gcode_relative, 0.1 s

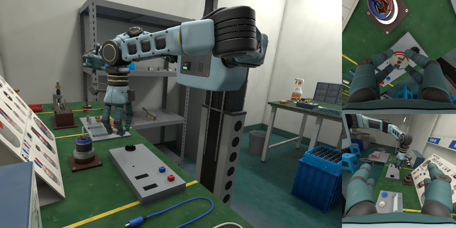R 449 -239 288, 3 100 -7, 98 -1 20, 112, tips 19 -66 131, 19 66 131, -19 66 131, -19 -66 131. L 490 112 114, 0 0 -100, -71 -71 0, 21, tips 19 19 130, 19 -18 131, -19 -18 130, -19 19 130. Base. Camera 680 663 323, -55 -79 -26, -83 55 6

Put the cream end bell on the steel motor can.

T2 G91 G1 X19.1 Y-9.0 Z6.5 A0.0 B-0.3 C-4.3 S5.2
T2 M100 (thumb) 0.0 -2.0 0.0
T2 M100 (index) 0.0 2.0 -1.0
T2 M100 (middle) 0.0 3.0 -1.0
T2 M100 (ring) 0.0 -2.0 -1.0
